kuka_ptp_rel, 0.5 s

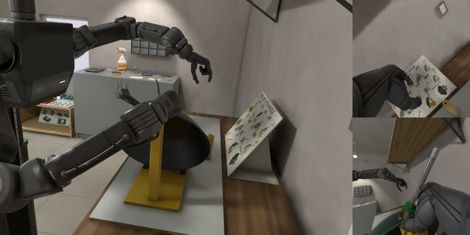R joints 30 30 -23 105 108 -56 -3, 472 -29 326, -33 85 -42, 70 52 50, 13, tips 15 21 91, 14 55 92, 5 37 57, -9 34 51, -18 34 46. L joints 125 68 -124 112 62 -46 52, 573 300 344, 26 -2 -97, -96 8 -26, 20, tips 13 -17 105, 13 -62 105, 5 -37 62, -8 -33 55, -18 -33 50. Torso joints 784. Base. Camera 602 -727 538, -11 94 -33, 99 15 8

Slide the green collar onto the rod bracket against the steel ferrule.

R: GRIP(18.7)
R: SET_thumb({thumb_x 0.8, thumb_y -5.9, thumb_z 0.8})
R: SET_index({index_x -0.3, index_y 6.4, index_z 1.2})
L: GRIP(20.3)
